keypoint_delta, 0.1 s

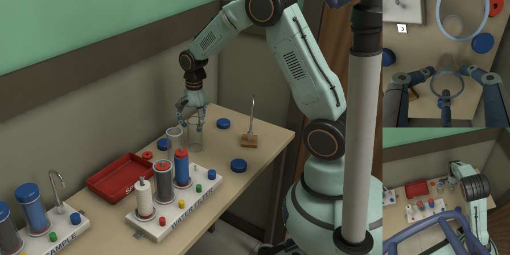R -2 690 1098, 0 100 0, -43 0 90, 55, tips 0 -33 147, 31 18 147, -32 18 147. Base. Camera 1619, -1 54 84, 100 2 0

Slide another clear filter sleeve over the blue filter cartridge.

R500498500494500514506500486t500500500i499499499m501500500
